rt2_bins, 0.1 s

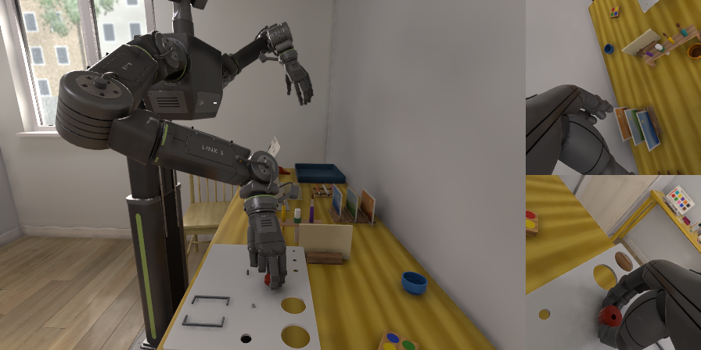R 411 -435 104, 1 0 -100, 37 -93 0, 19, tips 10 25 103, 19 54 106, 6 58 106, -9 36 47, -19 36 43. L 402 99 440, 7 48 -88, -56 74 36, 81, tips 13 10 103, 18 -89 104, 3 -90 105, -11 -90 102, -24 -88 86. Base. Camera 473 -848 406, -19 95 -25, 98 19 0

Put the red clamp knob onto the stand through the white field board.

0 128 128 128 128 128 118 244 128 128 128 128 128 128 128 128 128 128 128 128 128 128 128 128 128 128 128 128 128 0 128 128 128 128 128 128 128 128 128 128 128 128 128 128 128 128 128 128
